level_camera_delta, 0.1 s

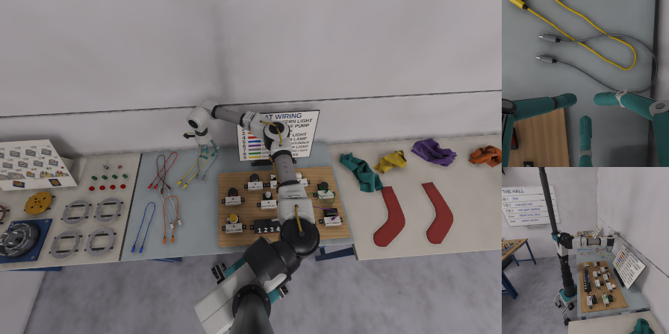R -238 977 587, -2 100 -4, 49 4 87, 24, tips 0 -19 200, 16 9 200, -16 10 200. Base. Camera 1105, 0 89 46, 100 0 0

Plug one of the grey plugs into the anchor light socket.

R480538480489494506499t500500500i500500500m500500500 B500500500
